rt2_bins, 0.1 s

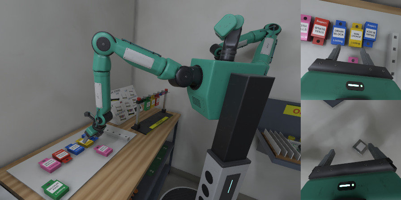R 361 -284 551, 25 -78 -58, 25 63 -74, 110. L 193 730 86, 35 43 -83, 76 -65 -2, 65. Base. Camera -608 604 608, 91 -27 -31, -25 -96 9

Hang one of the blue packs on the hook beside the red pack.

0 128 128 128 128 128 128 0 127 144 123 121 133 130 104 128 128 128
